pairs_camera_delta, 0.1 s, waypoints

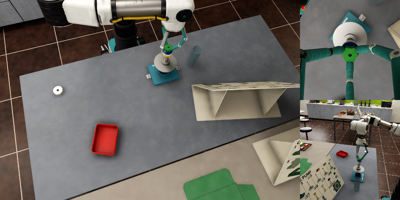R 78 -223 907, -4 37 93, 43 84 -32, 23, tips 0 -19 198, 16 9 198, -15 8 198. Base. Camera 1791, 4 -37 -93

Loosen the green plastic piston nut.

position x=+0 y=-1 z=-1 rotation rx=+1.5 ry=-17.3 rz=-42.7 grip=-14 thumb thumb_x=+0 thumb_y=+7 thumb_z=-2 index index_x=-7 index_y=-6 index_z=-2 middle middle_x=+8 middle_y=-4 middle_z=-2 | base forward=+0 left=+1 turn_left=+0.0
